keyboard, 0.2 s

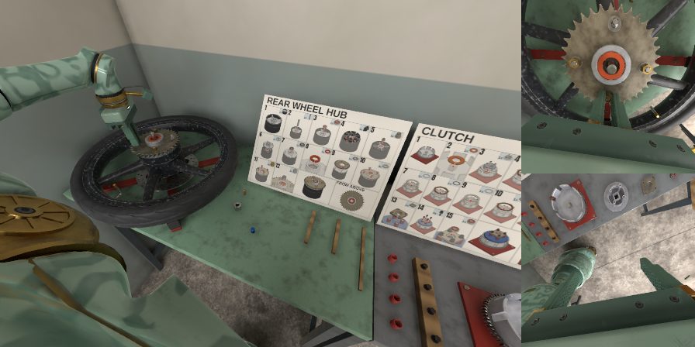R 522 190 -166, 0 100 1, 82 1 -57, 110. L -396 364 514, -1 100 0, 20 0 -98, 12. Base. Head 35 45. Camera 531, 0 71 71, 100 0 0

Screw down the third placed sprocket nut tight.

L> e25 x5
